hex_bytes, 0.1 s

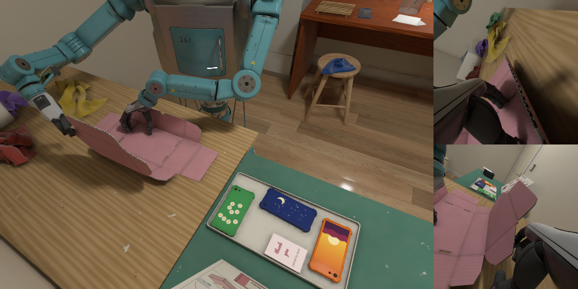R -501 544 566, 16 99 2, 58 -8 -81, 26, tips 16 19 107, 16 77 108, 6 43 75. L -333 648 663, -9 95 -29, 96 1 -27, 70, tips 13 -4 124, 19 -90 125, 4 -88 125. Base. Camera 664, -5 75 66, 100 6 0

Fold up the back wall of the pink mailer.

7FA7F880481C80E73BBCA8008008008027F27FA800800800800800800800800800485800800800800800800800800800800800800
